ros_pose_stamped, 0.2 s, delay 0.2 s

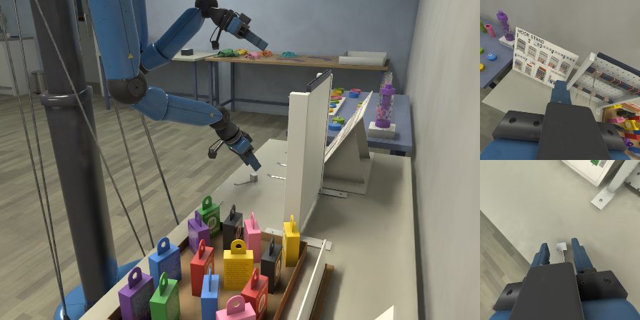R 446 13 811, 53 22 -82, 39 -92 0, 46. L 490 88 1198, 80 -25 -54, -25 -97 7, 0. Base. Camera 258 -1136 1301, 12 92 -38, 99 -13 0
right_pose: {position: {x: 0.4464, y: 0.0126, z: 0.8110}, orientation: {x: -0.935, y: -0.189, z: -0.294, w: 0.061}}
right_gripper: {position: 0.0457}
left_pose: {position: {x: 0.4896, y: 0.0883, z: 1.1978}, orientation: {x: 0.873, y: -0.093, z: 0.470, w: 0.090}}
left_gripper: {position: 0.0000}
base: {forward: 0.0000, left: 0.0000, turn_left: 0.000}

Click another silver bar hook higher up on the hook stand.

right_pose: {position: {x: 0.4470, y: 0.0127, z: 0.7737}, orientation: {x: -0.935, y: -0.190, z: -0.294, w: 0.061}}
left_pose: {position: {x: 0.4901, y: 0.0882, z: 1.1977}, orientation: {x: 0.873, y: -0.093, z: 0.470, w: 0.091}}
left_gripper: {position: 0.0003}
base: {forward: -0.0001, left: 0.0001, turn_left: 0.000}
